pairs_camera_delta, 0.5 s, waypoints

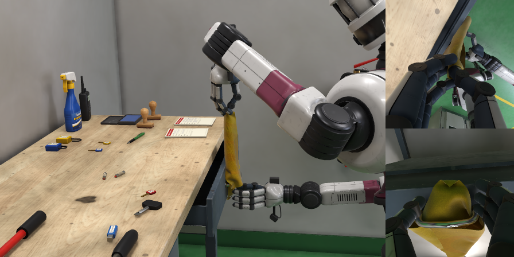R 156 214 1815, -98 -1 18, -18 27 -95, 79, tips 0 -50 145, 23 48 146, 0 48 146, -23 48 146. L 107 -62 1741, 4 96 27, 96 -11 27, 0, tips 0 7 145, 23 2 144, 0 -8 150, -23 6 144. Camera 1451, -4 -96 -27

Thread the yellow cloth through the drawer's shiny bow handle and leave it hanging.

R: position x=-20 y=+0 z=+3 rotation rx=+0.1 ry=+0.4 rz=+0.3 grip=-7 thumb thumb_x=+0 thumb_y=+5 thumb_z=+0 index index_x=+0 index_y=-4 index_z=+0 middle middle_x=+0 middle_y=-4 middle_z=+0 ring ring_x=+0 ring_y=-4 ring_z=+0 | L: position x=+0 y=+0 z=+0 grip=+1 thumb thumb_x=+0 thumb_y=-13 thumb_z=-6 index index_x=+0 index_y=+0 index_z=+0 middle middle_x=+0 middle_y=+15 middle_z=-6 ring ring_x=+0 ring_y=+0 ring_z=+0
